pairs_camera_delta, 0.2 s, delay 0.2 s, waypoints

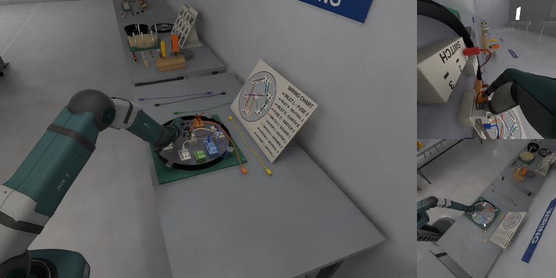R -84 -32 1121, 61 28 74, -22 -84 50, 0, tips 11 37 124, 16 58 126, 6 46 62. Base. Camera 766, 0 -76 -65

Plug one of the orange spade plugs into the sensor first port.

position x=+0 y=+8 z=+5 rotation rx=+0.5 ry=-0.2 rz=+1.2 thumb thumb_x=+9 thumb_y=+24 thumb_z=-9 index index_x=+5 index_y=-25 index_z=-11 middle middle_x=+0 middle_y=+0 middle_z=+0 | base forward=+0 left=+0 turn_left=+0.0
